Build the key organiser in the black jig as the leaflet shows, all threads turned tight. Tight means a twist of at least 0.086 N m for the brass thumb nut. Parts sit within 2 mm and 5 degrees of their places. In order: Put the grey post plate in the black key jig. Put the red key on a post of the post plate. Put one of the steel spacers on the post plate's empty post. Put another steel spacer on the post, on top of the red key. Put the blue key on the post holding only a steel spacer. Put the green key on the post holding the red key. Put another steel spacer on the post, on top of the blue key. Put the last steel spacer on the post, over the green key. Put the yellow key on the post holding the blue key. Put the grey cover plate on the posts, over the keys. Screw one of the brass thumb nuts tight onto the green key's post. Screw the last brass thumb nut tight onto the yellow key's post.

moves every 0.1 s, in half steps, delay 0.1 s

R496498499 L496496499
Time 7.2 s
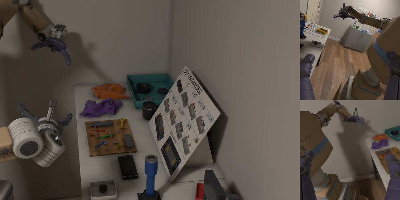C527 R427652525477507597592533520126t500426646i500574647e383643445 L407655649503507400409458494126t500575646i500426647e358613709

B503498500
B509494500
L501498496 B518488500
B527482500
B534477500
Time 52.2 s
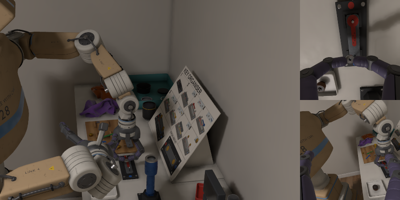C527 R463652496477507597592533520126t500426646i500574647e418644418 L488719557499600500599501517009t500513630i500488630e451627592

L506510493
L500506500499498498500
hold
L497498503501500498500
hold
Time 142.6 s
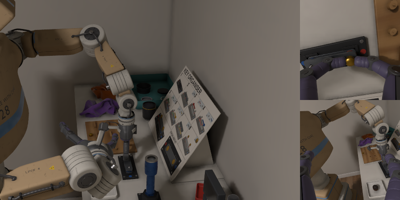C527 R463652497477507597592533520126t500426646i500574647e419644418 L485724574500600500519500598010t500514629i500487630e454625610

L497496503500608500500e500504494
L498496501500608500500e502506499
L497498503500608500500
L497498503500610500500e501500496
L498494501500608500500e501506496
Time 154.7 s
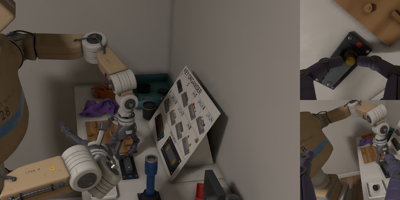C527 R463652497477507597592533520126t500426646i500574647e419644418 L485724574500600501546500589020t500519630i500482630e454632612

Re505492504 L497496503498382499500e499500496
L497498503500384500500e502506494
L499496502501382498500e500506494
L497502503501384498500e502502494
L498498501498386499500e501498498
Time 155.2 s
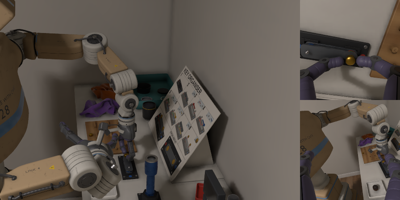C527 R463652497477507597592533520126t500426646i500574647e419644418 L485724574500600500440500580020t500519630i500482630e454633612

L497496503498386499500
L497496503500386500500e501516498
L497498503500398500500
L498498501501420498500
L495498503500456500500
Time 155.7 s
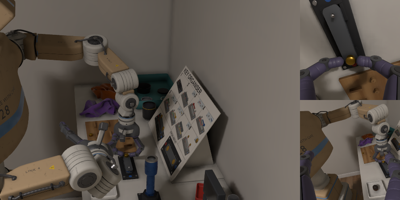C527 R463652497477507597592533520126t500426646i500574647e419644418 L485724574500600500400500498020t500519630i500482630e454636613

L498498501500486500500
L498498501500498500500
hold
L497496503t500495500i500505500
L497496503500502500500
L497496503500504500500
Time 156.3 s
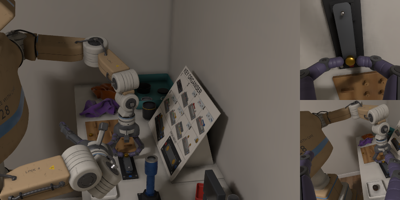C527 R463652497477507597592533520126t500426646i500574647e419644418 L485724574500600500400500492016t500516630i500484630e454636613

L497498503500506500500t500501500i500501500
L497498503500512500500t500499499i500504498
L498498501500536500500t500497498i500508496e499480489
L496498501500564500500t500495497i500510495
L496496501498590499500
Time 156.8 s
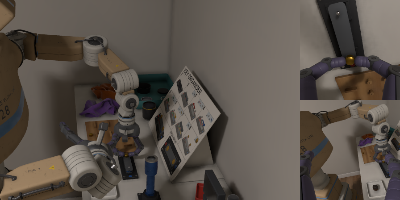C527 R463652497477507597592533520126t500426646i500574647e419644418 L485724574500600500401500512012t500515629i500487630e454633612

L498496501498608499500t500494497i500509496
L497498503500614500500
L497498503500614500500
L496498501500616500500e497478482
L496498501500616500500
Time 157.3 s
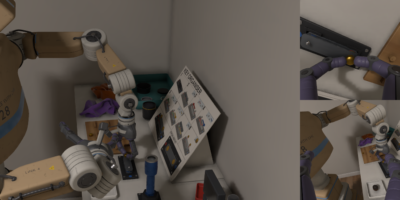C527 R463652497477507597592533520126t500426646i500574647e419644418 L485724574500600500459500591011t500514629i500487630e454627610

L497498503500614500500
L497498503500614500500e498498491
L495498503500616500500e499506496
L495498503499614502500e500504494
L497498503499616502500e501504496
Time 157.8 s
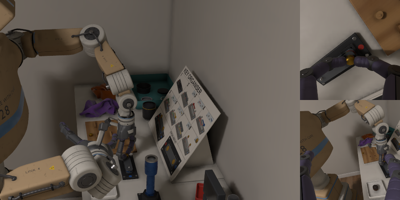C527 R463652497477507597592533520126t500426646i500574647e419644418 L485724574500600500562500579011t500514629i500487630e454625609

L498498501500614500500
L498498501500618500500e502502494
L495498503500618500500e502508501
L497498503500616500500e502506501
L497498503500616500500e501506498
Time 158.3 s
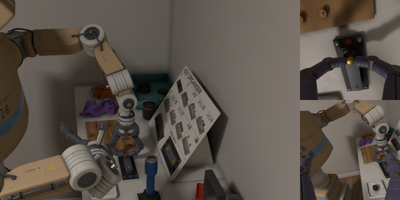C527 R463652497477507597592533520126t500426646i500574647e419644418 L485724574500600500598500483011t500515629i500487630e454625609

L497498503500616500500
L497498503500616500500e501502498
L497498503500618500500e501510498
L497498503499616502500e501508496
L497498503499618502500
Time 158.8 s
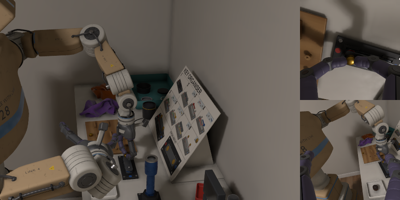C527 R463652497477507597592533520126t500426646i500574647e419644418 L485724574500600500530500405011t500515629i500488630e454625610

L497498503500618500500e500498494
L498498501500614500500e502508499
L498498501498612499500
L498498501498598499500
L497498503500578500500
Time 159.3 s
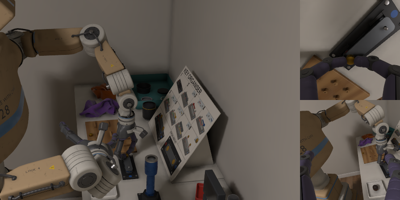C527 R463652497477507597592533520126t500426646i500574647e419644418 L485724574500600500431500428011t500515629i500487630e453623609

L497498503500544500500
L497498503500516500500
hold
hold
L497498503500496500500t500495498i500507496
